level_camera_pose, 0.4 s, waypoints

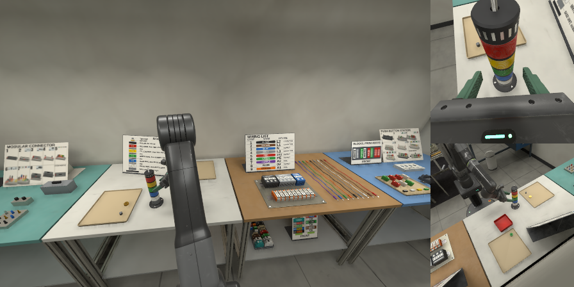R -329 579 644, -76 64 8, 10 0 99, 76. Camera 1528, 0 44 90, 100 0 0
R418645411424564508510500599076

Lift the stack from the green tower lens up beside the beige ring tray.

R409647412424564508511500599076
